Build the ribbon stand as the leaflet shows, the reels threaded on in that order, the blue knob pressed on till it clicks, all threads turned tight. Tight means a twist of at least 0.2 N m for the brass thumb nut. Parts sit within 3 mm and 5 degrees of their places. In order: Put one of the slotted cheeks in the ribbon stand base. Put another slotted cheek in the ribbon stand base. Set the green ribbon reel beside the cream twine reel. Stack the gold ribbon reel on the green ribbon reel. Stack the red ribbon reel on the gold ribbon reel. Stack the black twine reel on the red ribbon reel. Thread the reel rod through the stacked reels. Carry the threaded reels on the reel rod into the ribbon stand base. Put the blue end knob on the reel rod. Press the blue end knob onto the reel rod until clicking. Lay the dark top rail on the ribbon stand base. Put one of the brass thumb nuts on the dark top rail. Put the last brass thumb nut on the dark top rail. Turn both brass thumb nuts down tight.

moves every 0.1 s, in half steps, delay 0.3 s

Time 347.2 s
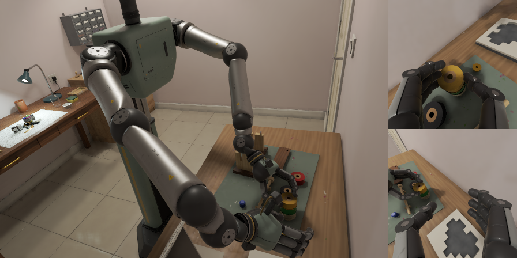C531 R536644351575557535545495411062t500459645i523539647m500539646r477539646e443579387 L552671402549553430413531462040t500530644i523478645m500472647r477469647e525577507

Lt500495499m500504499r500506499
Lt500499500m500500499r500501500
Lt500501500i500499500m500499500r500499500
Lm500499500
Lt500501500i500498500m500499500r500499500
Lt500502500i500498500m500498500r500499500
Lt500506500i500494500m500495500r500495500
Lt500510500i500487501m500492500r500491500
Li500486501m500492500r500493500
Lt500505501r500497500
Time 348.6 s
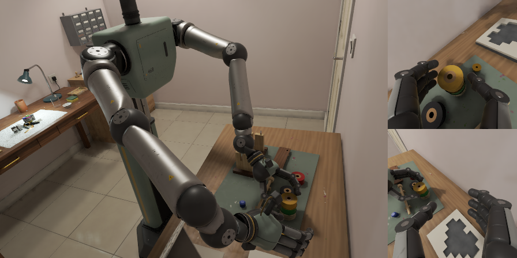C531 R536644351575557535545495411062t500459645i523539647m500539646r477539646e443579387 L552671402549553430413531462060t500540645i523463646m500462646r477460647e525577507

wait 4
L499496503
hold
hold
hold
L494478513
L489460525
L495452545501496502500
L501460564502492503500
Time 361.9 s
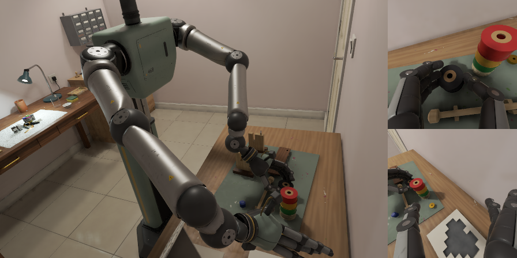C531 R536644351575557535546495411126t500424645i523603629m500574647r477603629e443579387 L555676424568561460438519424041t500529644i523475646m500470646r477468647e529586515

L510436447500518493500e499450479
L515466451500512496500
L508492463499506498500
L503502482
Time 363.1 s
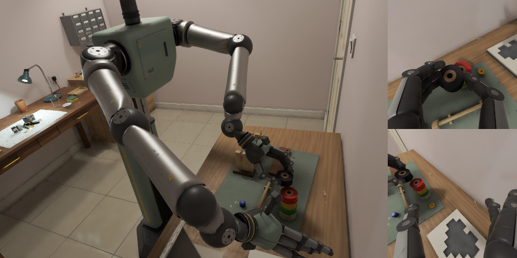C531 R536644351575557535546495411126t500424645i523603629m500574647r477603629e443579387 L551655411563555445425525439041t500529645i523478645m500470646r477469647e531572512

L501512490
L500512500499500498500
L499508503
L499504503
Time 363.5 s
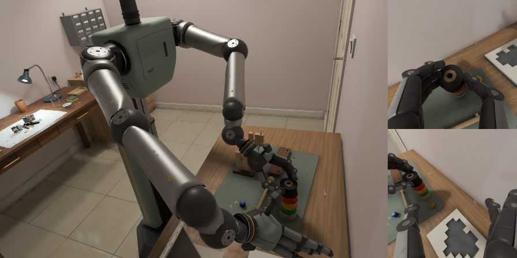C531 R535644351575557535545495411126t500424645i523603629m500574647r477603629e443579387 L551656402564552444425526439041t500529645i523478646m500470646r477469647e525574506

L499500503
hold
hold
Lt500492498m500505499r500509498
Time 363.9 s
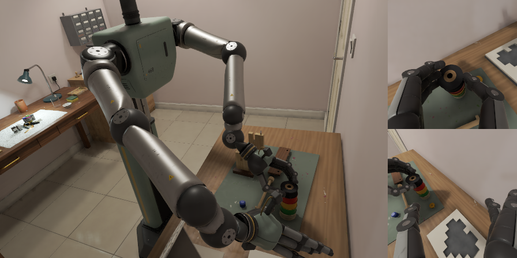C531 R536644351575557535546495411126t500424645i523603629m500574647r477603629e443579387 L551659402565551444426527439041t500529645i523478646m500470646r477468647e524576505

Lt500497500m500502500r500503500
Lt500501500m500499500r500499500
Li500499500
Lt500501500i500498500m500499500r500499500
Lt500501500m500499500
Lt500503500i500496500m500496500r500497500
Lt500508500i500491501m500492500r500493500
Lt500510500i500486501m500488500r500490499
Lt500508500m500489500r500493499
Lm500494500r500498500
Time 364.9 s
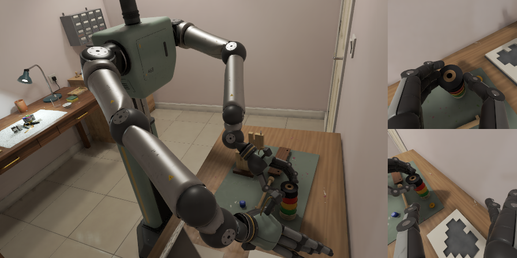C531 R536644351575557535545495411126t500424645i523603629m500574647r477603629e443579387 L551659402565551444426527439045t500531645i523475646m500468646r477466647e524576505

Lm500501500r500502500
Lm500504500r500503500
Li500499500r500503500
Lm500503500
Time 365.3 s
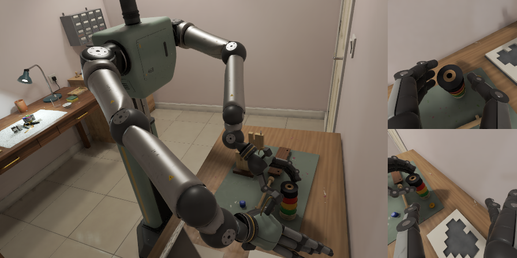C531 R536644351575557535546495411126t500424645i523603629m500574647r477603629e443579387 L551659402565551444426527439065t500540645i523463647m500457646r477457646e524576505

hold
hold
R498498524497498502500t500504500m500496500e481518495 L490478511
R501498541494494506500t500507500m500493500e453534491 L485454521
R500494554489494509500t500510500m500490500e440544489 L494434536499504503500
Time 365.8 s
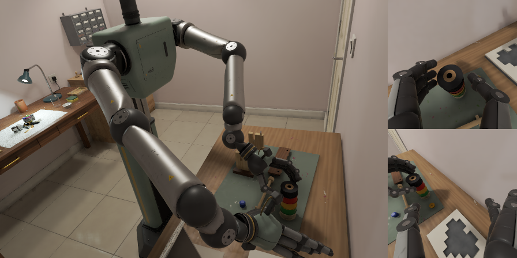C531 R536644351575557535545495411126t500424645i523603629m500574647r477603629e443579387 L551659402565551444426527439062t500540645i523462647m500461647r477461647e524576505

R501492564486492511500t500511500m500490500e448538499 L507424550497508507500
R506492576484490512500t500510500m500490500 L535426563496514509500
R512494582482490513500t500508500m500489500 L558440570496518512500
R512496579481490516500t500506500m500489500 L570444570497520514500e559432602
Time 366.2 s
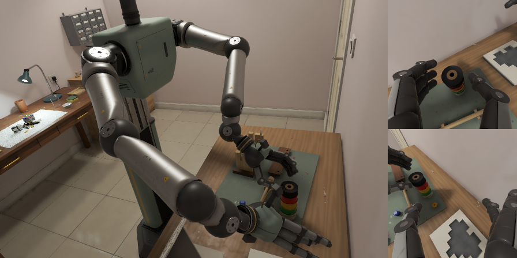C531 R536644357571561535548493413118t500431645i523603629m500567647r477603629e433586385 L549651406564552443425526440062t500541645i523462647m500461647r477461647e529570509

R509496576483490515500t500506500m500489500 L568446567497520514500
R507496578483488515500t500506500m500489500 L565444566497520514500
R505496579483488515500t500507499m500489500 L565442566497522514500
R509494576483490515500t500508499m500488500 L566442568497522514500
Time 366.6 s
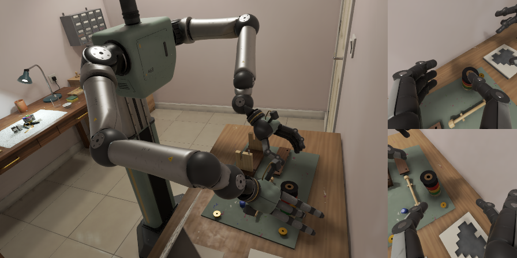C531 R538644373562572530555487417095t500441646i523603629m500554647r477603629e427591385 L559637419552554434416518449062t500541645i523461647m500461647r477461647e543554529

R510496578483490515500t500509500m500488500e539486507 L569444568495520515500
R510496578481490516500t500509500m500488500e542470503 L569446568495520515500
R510498578481490516500t500509500m500488500e548460502 L569444568497520514500
R509500576483490515500t500509500m500495500e552462506 L564444564497520514500
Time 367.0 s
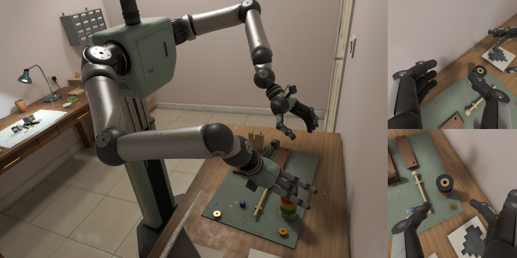C531 R539644389552582524563483424075t500448645i523603629m500541647r477603629e430591386 L573624433536557426408508462062t500541645i523461647m500461647r477461647e548544553

R507506573483490515500t500509500m500495500e559464513 L557450557496518512500
R507514573483490515500t500510500e562464518 L545462543496514509500
R507522570485490514500t500511500e566464524 L529474529499508505500
R507530566485490514500e567468530 L514486515499504503500
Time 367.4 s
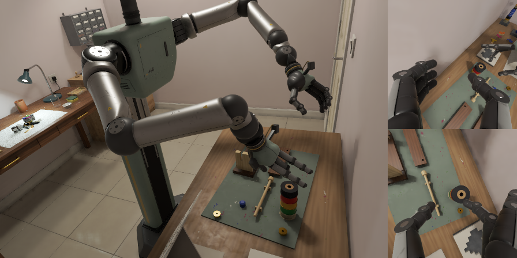C531 R541644406541590516570480431053t500457645i523603629m500528647r477603629e439584387 L587613448518557420403497476062t500541645i523461647m500461647r477461647e548540571

R507536561484492512500t500503499m500493498r500499501e565484538
R504546558486492511500t500502500m500499500r500499500e559504544
R504550554489494509500t500504500e553514545
R502554550489494509500t500504499m500497499r500499500
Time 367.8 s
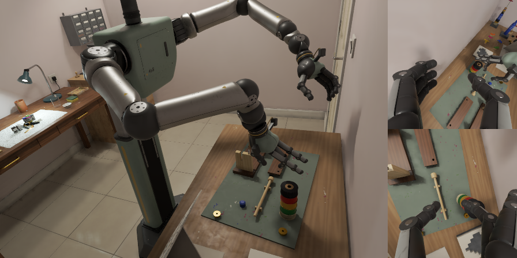C531 R542649421530595507577480439040t500468645i523603629m500526647r477603629e452577392 L594607455510556418402492483062t500541645i523461647m500461647r477461647e548539576

R504556546489494509500t500509498i500497503m500489497r500497503
R503558545489494509500t500502500i500500499m500502500r500501500
R502556543491494508500i500500499
R502552531494496506500i500502498r500502498
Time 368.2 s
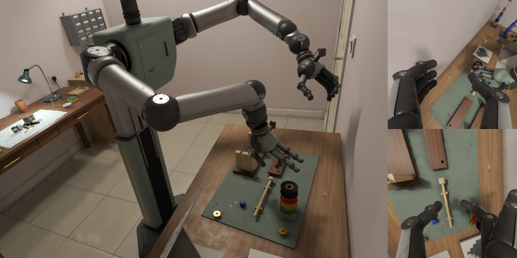C531 R544662434522598498582481446032t500472645i523603629m500522646r477601630e465580404 L594607455510556418402492483062t500541645i523461647m500461647r477461647e548539576

R503546517495498503500
R503536505
R500524500
R497512499r500503498
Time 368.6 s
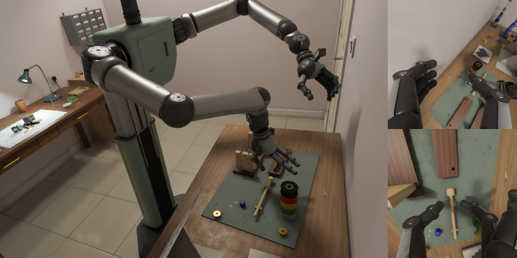C531 R545673441516598493585482450032t500474645i523602629m500524646r477602629e471584412 L594607455510556418402492483062t500541645i523461647m500461647r477461647e548539576

hold
Rr500504497
Rr500502498
hold
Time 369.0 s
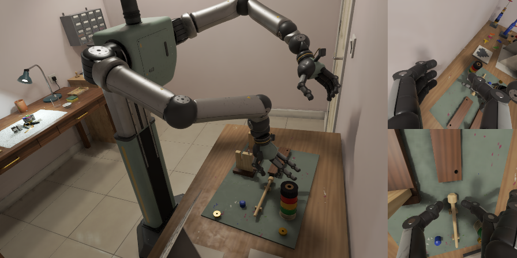C531 R546679442516598492585482450033t500473645i523603629m500525646r477600632e472587415 L594607455510556418402492483062t500541645i523461647m500461647r477461647e548539576

hold
R496498498r500502498 L496498498
L495498496
R496498498
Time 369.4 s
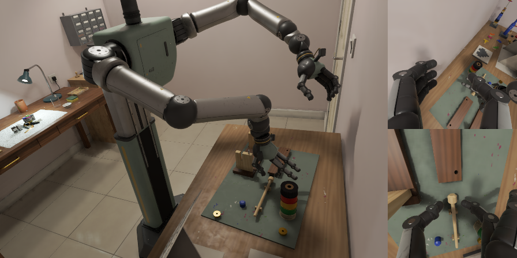C531 R546679442516598492585482450033t500473645i523603629m500525646r477601630e472587415 L594607455510556418402492483062t500541645i523461647m500461647r477461647e548539576

hold
hold
R499510498 L496498500
R502522496501500502500
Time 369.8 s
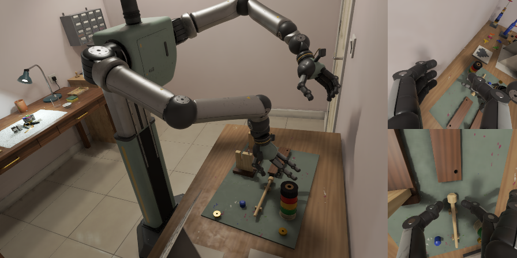C531 R545679442516598492585482450033t500473645i523603629m500525646r477601631e471587415 L594607455510556418402492483062t500541645i523461647m500461647r477461647e548539575

R502526496
R502522499
R497514499
hold
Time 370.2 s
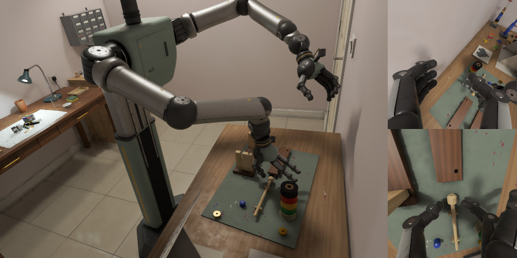C531 R546682441515598492585483450033t500473645i523603629m500525646r477601631e472588416 L594607455510556418402492483062t500541645i523461647m500461647r477461647e548539575

hold
hold
Rt500504500m500497500r500502498
Rt500507500m500494500
